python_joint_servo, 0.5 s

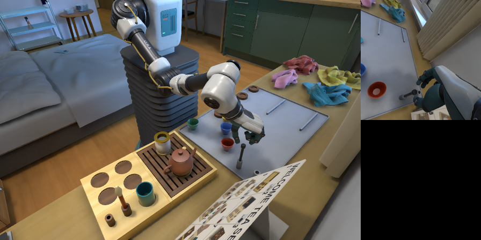R joints 54 -3 73 27 -95 -43, 648 -122 151, 0 0 -100, 59 81 0, 27, tips 15 26 124, 24 68 126, 6 68 125, -10 40 66, -21 39 60. Torso joints 261. Base. Camera 901 -565 631, -62 46 -63, 62 78 -4
arm.servo_j([0.944, -0.047, 1.273, 0.469, -1.666, -0.758])
arm.gripper.move(0.027)
arm.move_thumb(0.015, 0.026, 0.124)
arm.move_index(0.024, 0.068, 0.126)
arm.move_middle(0.006, 0.068, 0.125)
arm.move_ring(-0.010, 0.040, 0.066)
arm.move_little(-0.021, 0.039, 0.060)
torso.move(0.261)
base.move(0.000, 0.000, 0.000)

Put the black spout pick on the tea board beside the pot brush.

arm.servo_j([0.927, -0.050, 1.259, 0.460, -1.636, -0.776])
arm.gripper.move(0.023)
arm.move_thumb(0.015, 0.027, 0.124)
arm.move_index(0.024, 0.067, 0.126)
arm.move_middle(0.006, 0.067, 0.125)
arm.move_ring(-0.010, 0.040, 0.065)
arm.move_little(-0.020, 0.039, 0.060)
